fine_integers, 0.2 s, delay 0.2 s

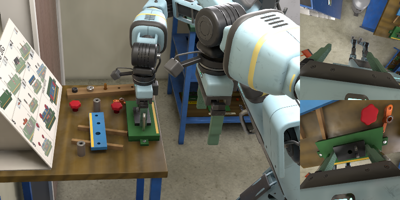R 372 -212 35, 0 1 -100, 1 -100 -1, 88. L 282 231 335, 0 0 -100, 0 -100 0, 110. Base. Camera 486 960 876, -10 -83 -56, -100 9 5
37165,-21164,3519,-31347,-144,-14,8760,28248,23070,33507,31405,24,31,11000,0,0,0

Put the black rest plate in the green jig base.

37068,-21166,3518,-31483,-109,-51,9754,28463,23010,33520,31412,30,16,11000,5,2,-1
